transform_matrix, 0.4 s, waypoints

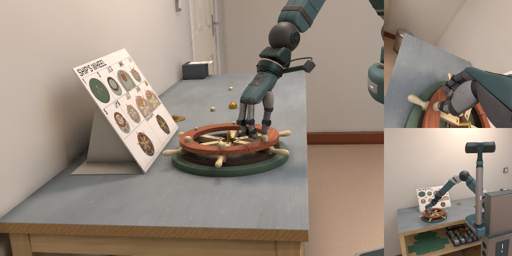R 455 474 88, 0 0 -100, 66 75 0, 23, tips 15 27 125, 24 66 125, 7 65 125. Base. Camera 341 1669 417, 22 -94 -25, -98 -21 -7
matrix: -0.752 0.660 -0.002 0.455 0.660 0.752 -0.003 0.474 0.000 -0.004 -1.000 0.088; gripper: 0.023; thumb: 0.015 0.027 0.125; index: 0.024 0.066 0.125; middle: 0.007 0.065 0.125
base: 0.000 0.000 0.000

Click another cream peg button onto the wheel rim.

matrix: -0.752 0.659 -0.002 0.455 0.659 0.752 -0.002 0.474 0.001 -0.003 -1.000 0.074; gripper: 0.022; thumb: 0.016 0.028 0.125; index: 0.024 0.066 0.126
